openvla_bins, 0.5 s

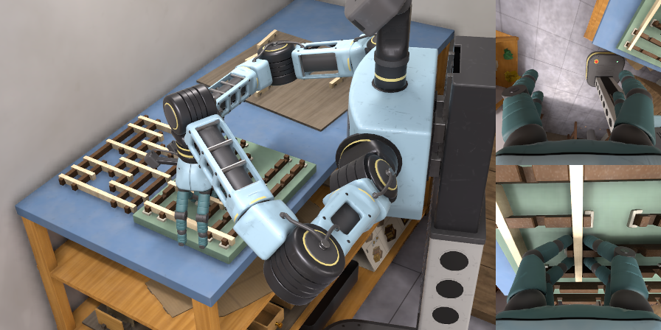R -104 74 1698, 5 80 60, 56 -52 65, 14, tips 19 -15 130, 19 15 130, -19 16 130, -19 -14 130. L -78 88 1267, 6 80 60, 24 -59 77, 112, tips 19 65 131, 19 -65 131, -19 -65 131, -19 65 131. Base. Camera 1911, -6 -80 -60

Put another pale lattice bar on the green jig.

128 115 120 128 130 129 39 128 128 128 128 129 128 128 128 128 128 126 128 128 128 128 128 128 128 255 128 128 128 128 128 128 128 128 128 128 128 128 128 128 128
